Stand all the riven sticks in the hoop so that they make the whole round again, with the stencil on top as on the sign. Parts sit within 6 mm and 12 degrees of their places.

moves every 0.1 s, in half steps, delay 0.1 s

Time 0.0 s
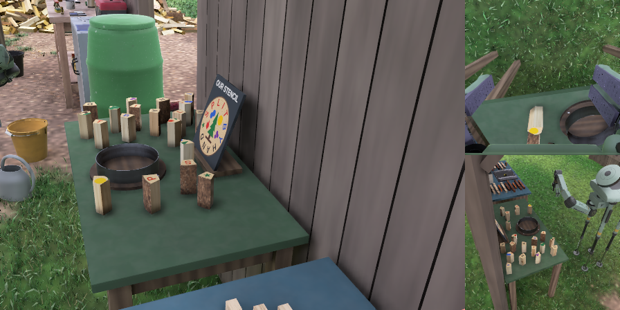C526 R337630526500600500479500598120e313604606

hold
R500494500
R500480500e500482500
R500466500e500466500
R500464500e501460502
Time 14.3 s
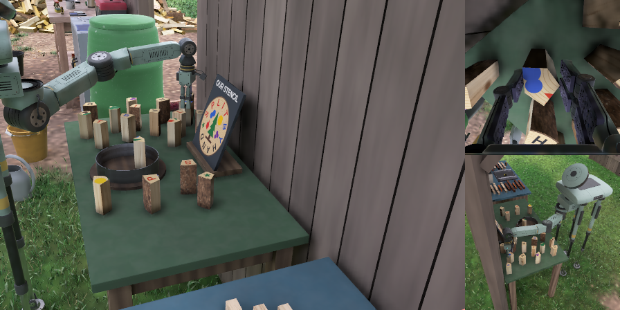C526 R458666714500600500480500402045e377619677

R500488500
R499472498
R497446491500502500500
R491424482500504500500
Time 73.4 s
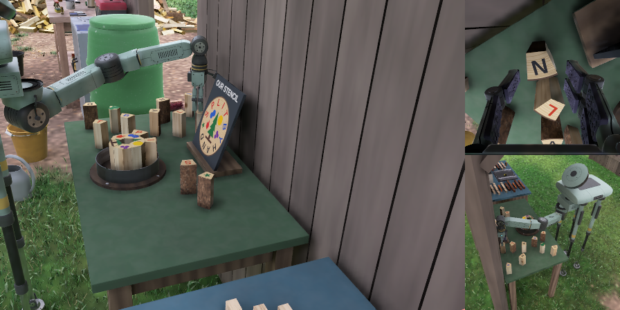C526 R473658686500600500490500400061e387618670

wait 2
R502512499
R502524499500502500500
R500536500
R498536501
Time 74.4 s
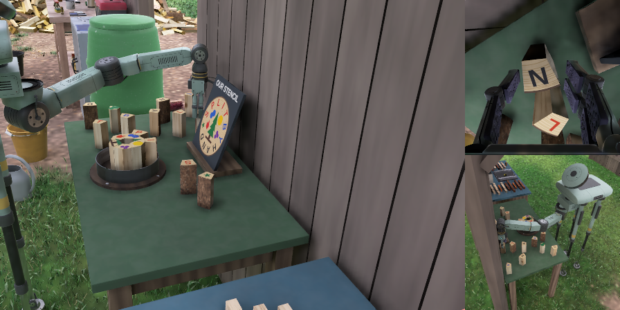C526 R473666686500600500489500401060e386622672

hold
hold
hold
hold
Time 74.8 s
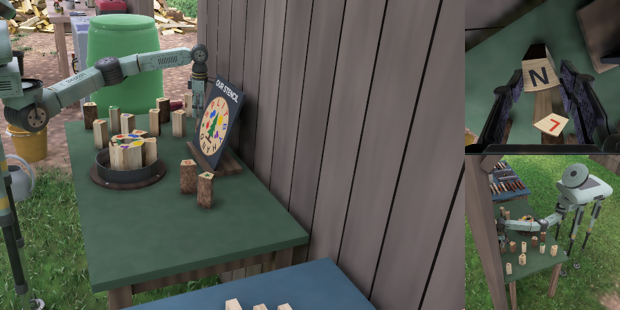C526 R473666686500600500490500401047e386622672

R500490500
R500474500
R500448500
R500426500
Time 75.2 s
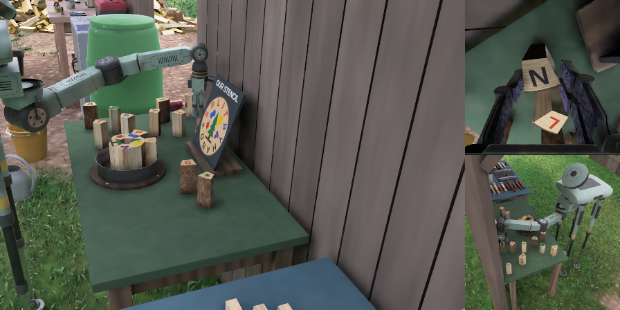C526 R473664686500600500490500401046e386621671

R498410501502498499500
R495402504
R475412519500498500500
R456426533
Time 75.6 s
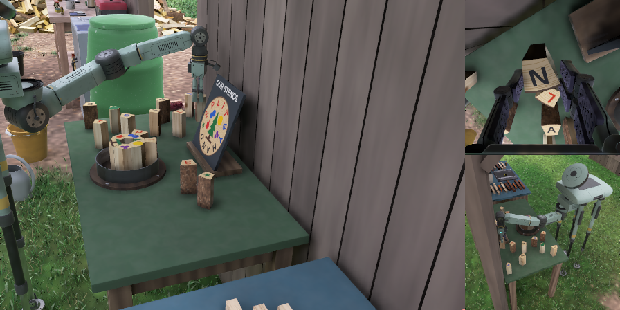C526 R473646686500600500490500400046e389613665

R444450516
R441470483
R438480452500498500500
R433486431
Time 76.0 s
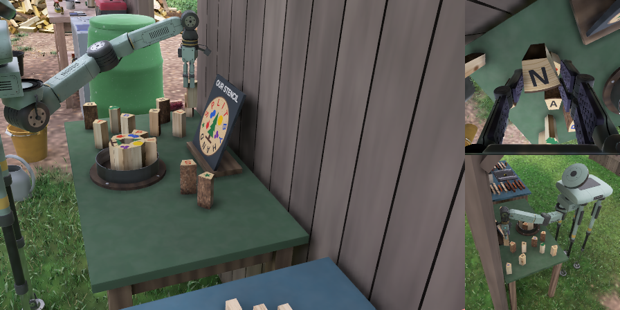C526 R462634688501600501491501400046e380606670

R431490419
R431494414
R435496413499498503500
R436498410
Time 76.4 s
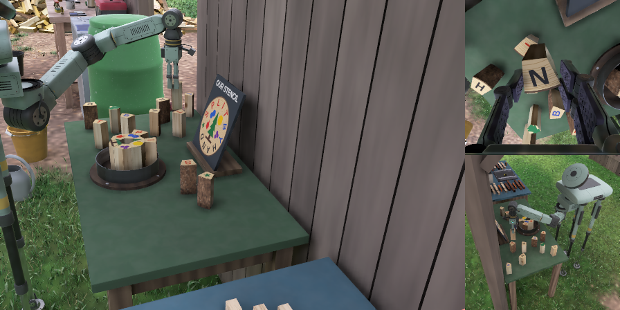C526 R447631672501600501492501400046e363603678

R437498408
R437498408496498501500
R437498408
R439500407
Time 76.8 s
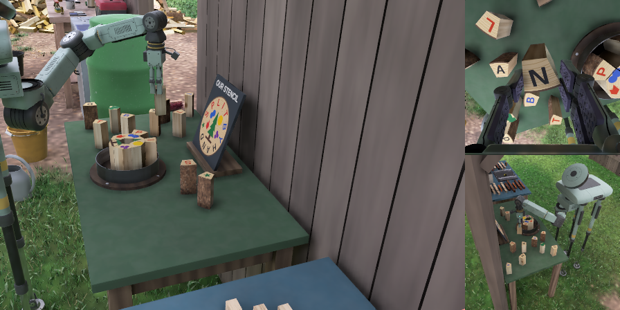C526 R432631651501600501494501400046e351600680

R439500405498498501500
R439500405
R439500405e494490494
R439500407499498503500e515508501
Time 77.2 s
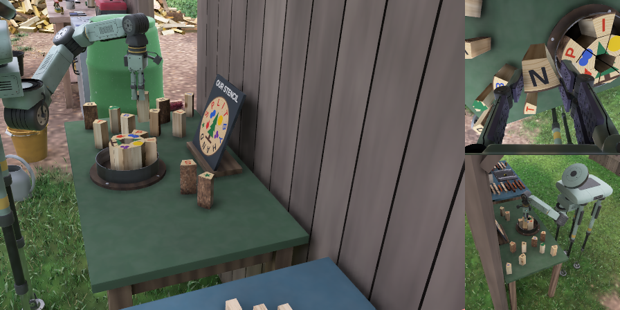C526 R420631633501600501494501400046e347597679

R441502406e520502497
R439502407e528500494
R439500405498498501500e533500492
R439502407e545502488
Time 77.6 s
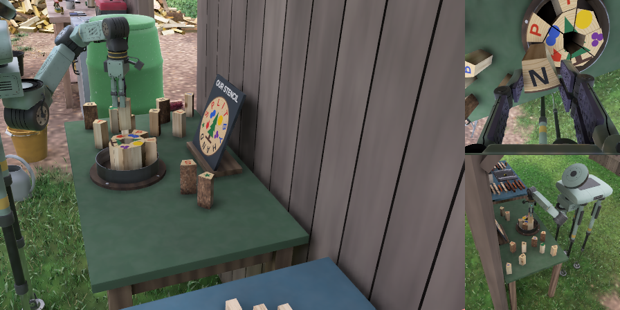C526 R408631614500600501495501400046e350596678

R445506418e546502486
R453508434e534496483
R467508454e524498489
R484506478e520506497
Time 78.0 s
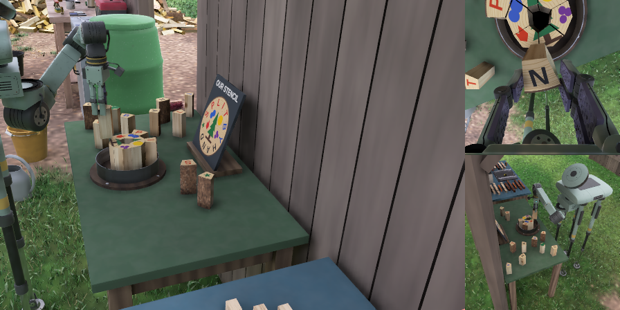C526 R396632597501600501496501400046e358596675

R495504491e515508501
hold
hold
hold
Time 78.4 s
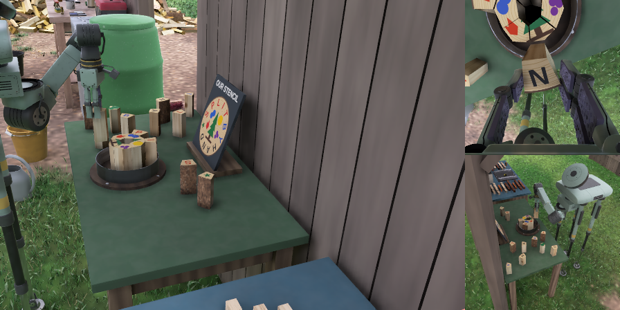C526 R393633594500600500496500400046e361596674

R499508498498500501500
R499520498
R502534499
R503546501
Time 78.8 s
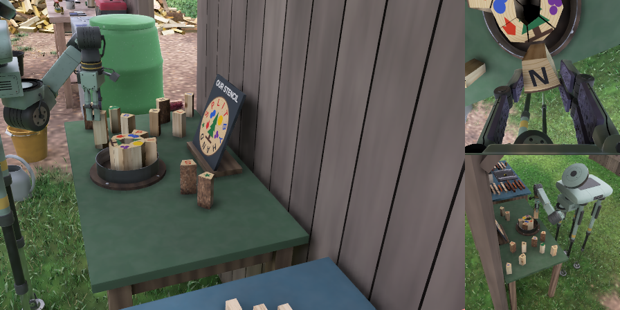C526 R393636593500600500496500400046e361597675

R503562503
R501574504
R501578502
R498574501
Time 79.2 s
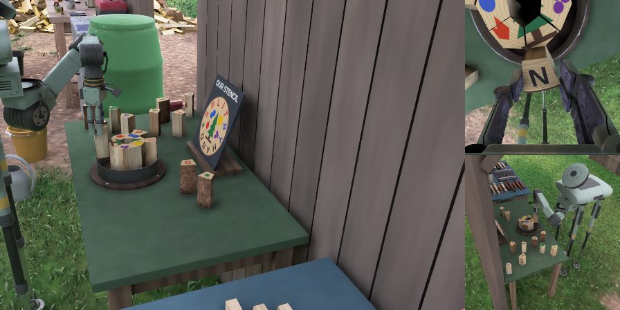C526 R394651594500600500496500400046e362602677

R498558501e504526511
R500542500
R500524500
R500510500500500500510
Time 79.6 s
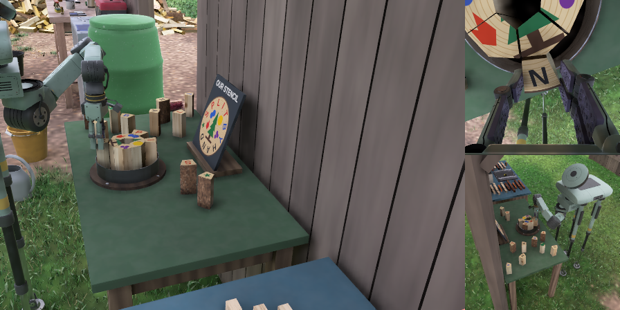C526 R394663594500600500496500400046e363607679

R500502500499500498509
hold
hold
hold
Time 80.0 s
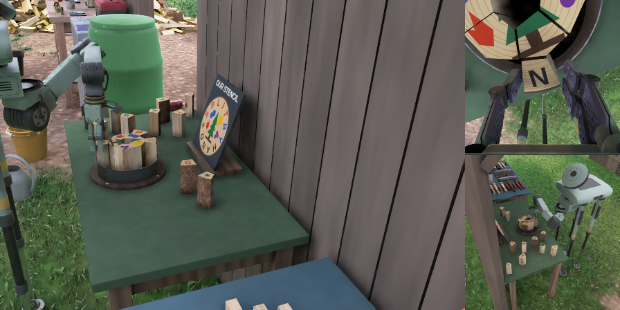C526 R394663594501600499496499400056e363607679

hold
R501488502
R501474502501498502500
R501460510501492502500
R503454527500484500514
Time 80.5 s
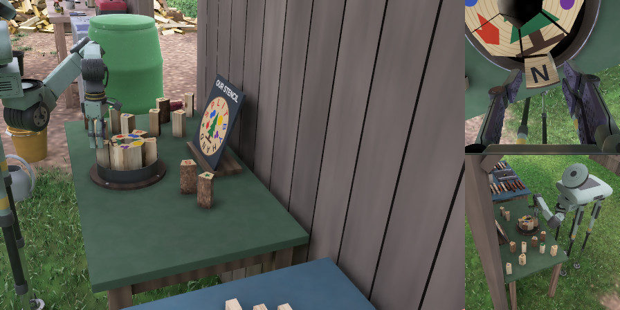C526 R394659594500600500498500400056e362606679

R506464564500460500500
R510482594500438500500
R513494608500430500500
R512498612503428501500e399510521
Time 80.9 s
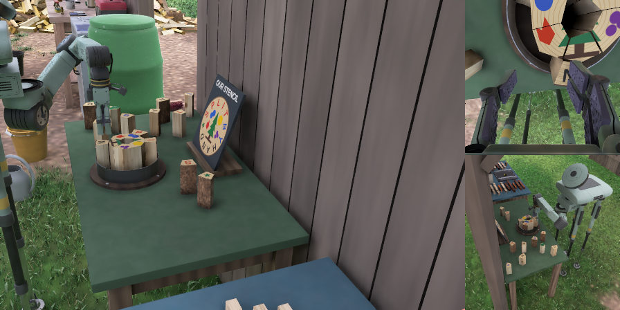C526 R395653610500600499531499405070e348605683

R511500615503426501500
R512502610502426499500
R512502610502426499500
R514500610502428499500
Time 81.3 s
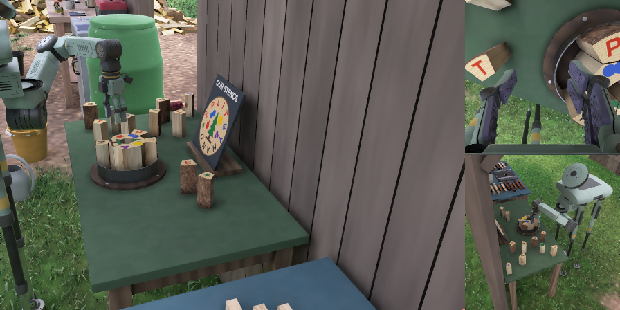C526 R398653634500600499577499436070e327607686

R513504614502426499500
R513510608502428499500
R511518596502436499500
R510522581503446501500e489516506
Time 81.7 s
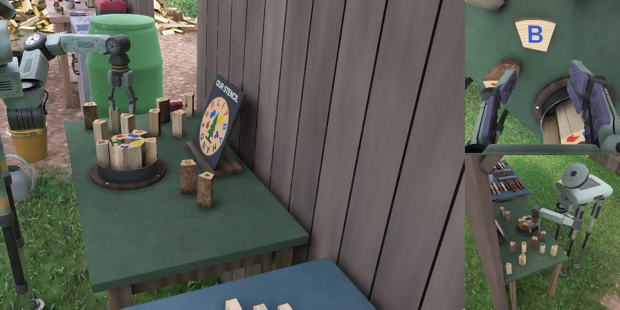C526 R401654658500600499599500485070e315605684

R508518552502468499500e501532515
R507514525502488499500e505530513
R502506506e505516507
R502502499500500500500
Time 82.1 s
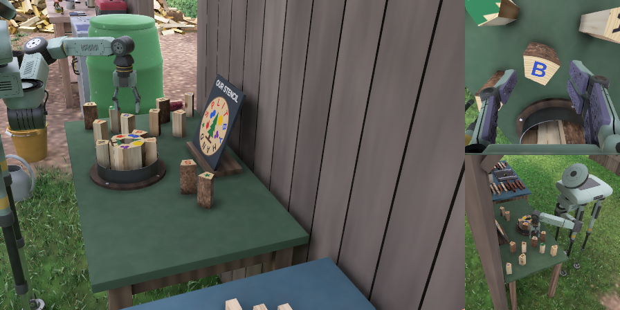C526 R402658668500600500600500505070e314610686

hold
hold
hold
hold
R500512500
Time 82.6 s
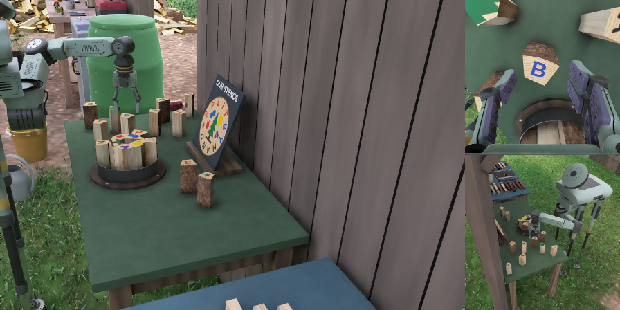C526 R402658667500600500600500505070e314611686

R501526502
R501536502
R500536500
R500524500
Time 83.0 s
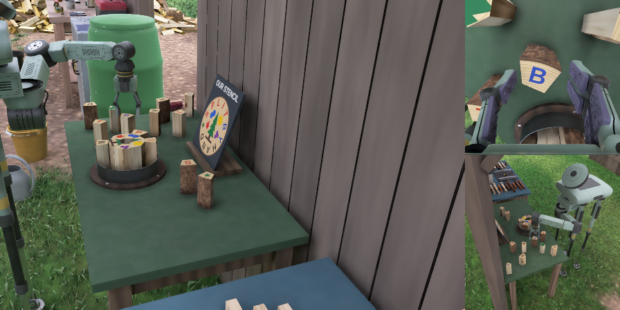C526 R402664668500600500600500505070e314613687

R500512500502500499479
hold
R500502500
hold
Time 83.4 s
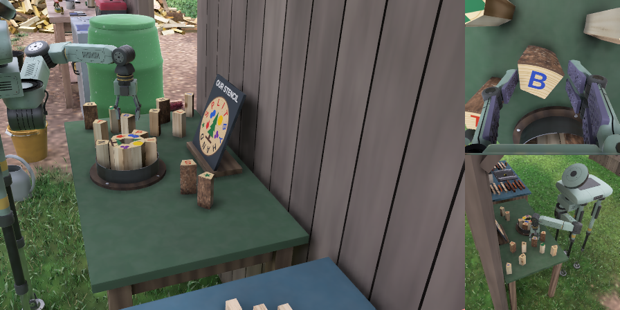C526 R402666668500600500600500505062e314614687

hold
hold
hold
hold
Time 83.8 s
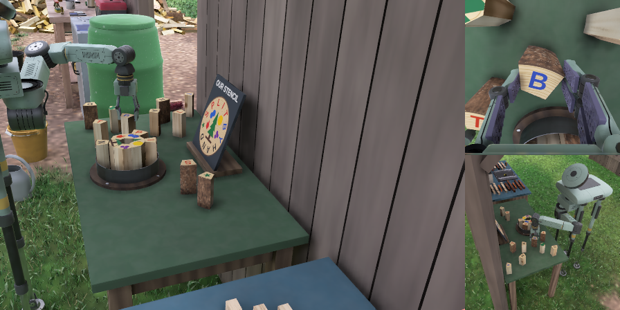C526 R402666668500600501600500505054e314614687

R500488500
R501474496500504500500
R506456481500516500500
R513442464500534500500
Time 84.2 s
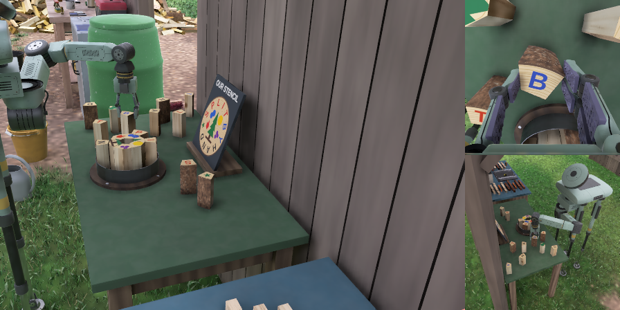C526 R402663667500600500600500502054e314613687

R519430446500552500500
R523426432498562501500
R524426425499566503500
R525428421500570500500
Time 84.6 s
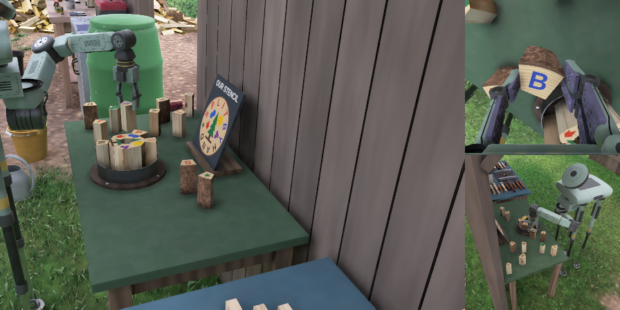C526 R406647654500600500593500463054e322608686

R528434418500570500500e581486495
R531444413500570500500
R532456406500570500500
R535468401500570500500
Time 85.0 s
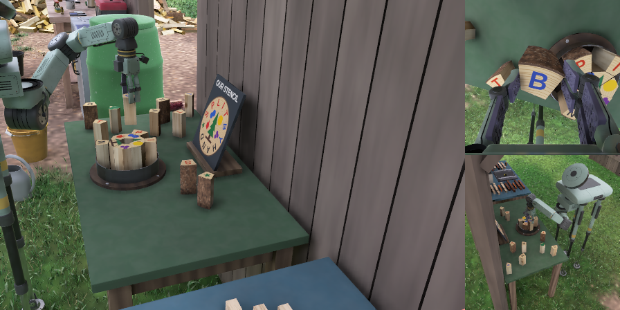C526 R412634636500600501562500422054e340604684

R533482397498568501500
R535496396498568501500
R536500398499568498500
R534500399499568498500
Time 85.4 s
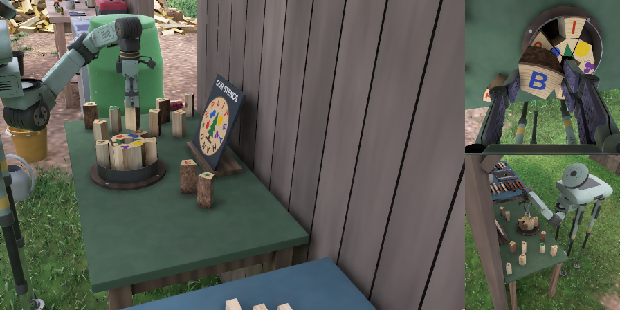C526 R420631614499600500515501401054e361602678

R533502397498570501500e599510445
R534504399498566501500e596514441
R532506410499558498500
R524508424499548498500
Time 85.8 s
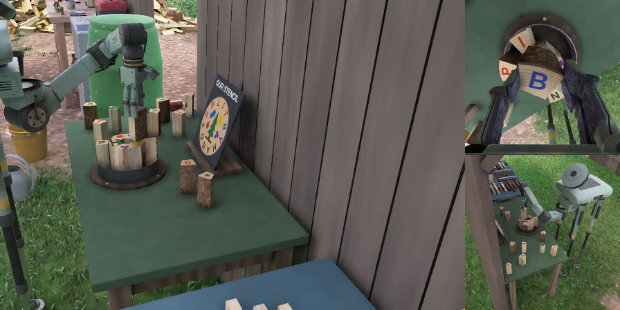C526 R427631592499600500465500406054e382603666

R515508452499528498500
R508506476
hold
R502500499498500501500
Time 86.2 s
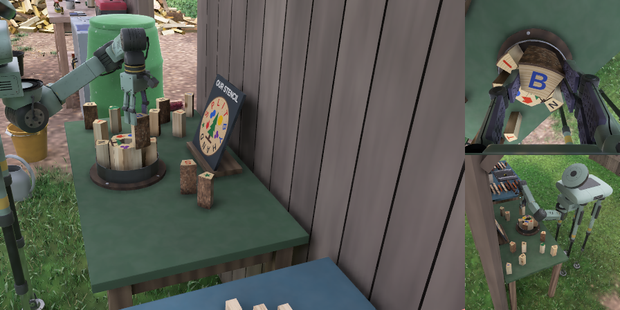C526 R430633583500600500449500414054e391604658

R500500500
R500500500500500500500
R500500500
R498508501
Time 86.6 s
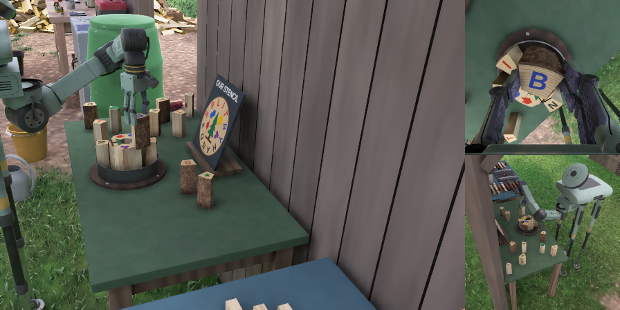C526 R430633583500600500449500414054e391604658

R497520499
R496534501
R496544501
R496562501498500501500
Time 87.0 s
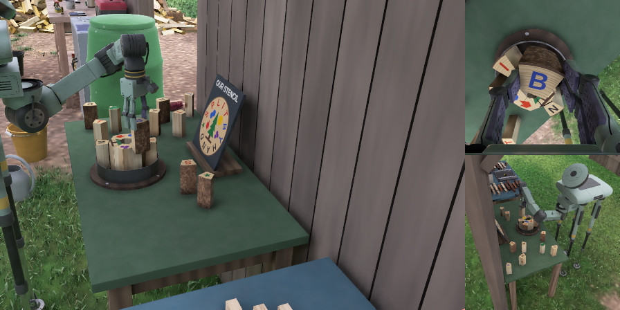C526 R429639583500600500449500414054e391606659

R496574501
R496580501
R498576501e507542513
R500562500
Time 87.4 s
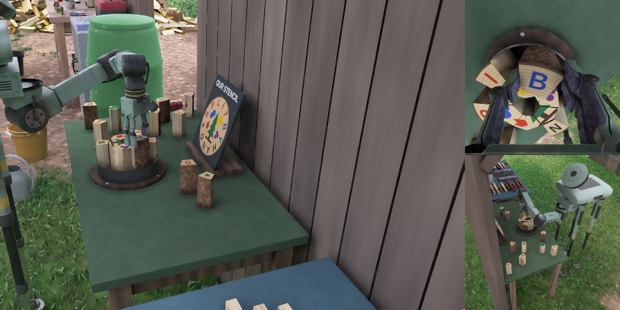C526 R429655583500600499449499414054e392613663

R500542500
R500522500
R500510500500500500510
R500504500500500500509
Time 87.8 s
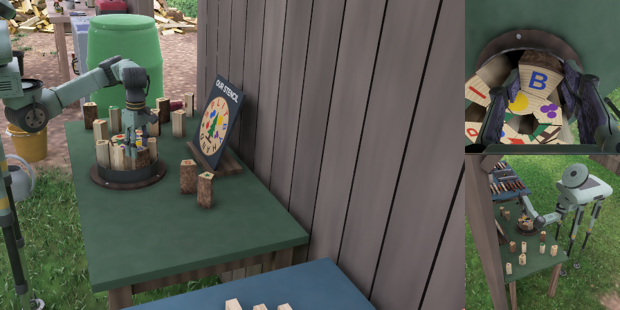C526 R429663583500600499449499414054e393619664

hold
hold
hold
hold
R500488500
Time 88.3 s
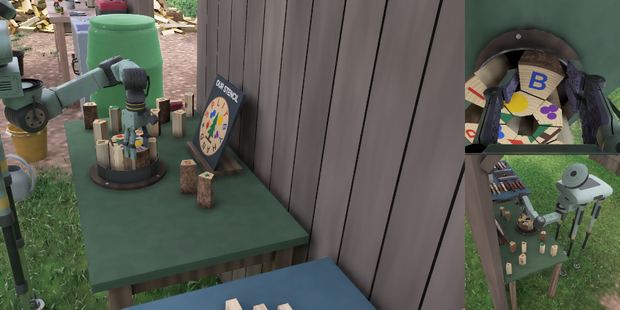C526 R429663583500600499449499414063e393619665

R500474500502500499500
R507458495502496499500
R519452489500488500496
R549464470500468500500
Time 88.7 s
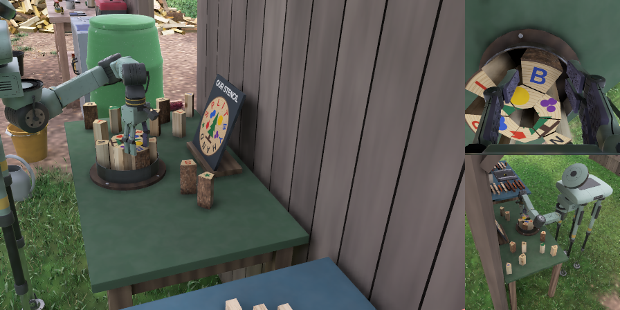C526 R429658583500600500450500414064e393616663

R579480453500448500500
R594492441500436500500
R596498441502434499500
R596502442501436497500
